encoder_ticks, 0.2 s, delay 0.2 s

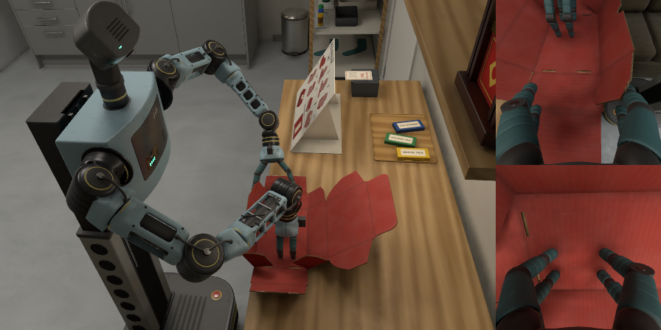R joints 55 15 -76 79 56 -87 -32, 466 -30 17, 0 0 -100, -4 100 0, 57, tips 18 -37 131, 19 37 131, -19 37 131, -19 -37 131. L joints 58 73 -95 106 126 -34 1, 402 197 41, 13 -71 -69, -99 -11 -7, 112, tips 19 67 131, 19 -66 131, -19 -66 131, -19 66 131. Torso joints 751. Base. Camera 549 -808 1033, -17 73 -66, 98 16 -8
2677,2222,1181,2947,2690,1059,1687,57,18,-37,131,19,37,131,-19,37,131,-19,-37,131,2707,2881,964,3249,3486,1659,2064,112,19,67,131,19,-66,131,-19,-66,131,-19,66,131,751,0,0,2048

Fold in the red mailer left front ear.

2671,2219,1177,2932,2689,1070,1677,60,18,-37,132,19,38,132,-19,42,132,-19,-36,131,2799,2715,933,3133,3445,1583,2185,112,19,65,131,19,-66,131,-19,-66,131,-19,66,131,751,0,0,2048
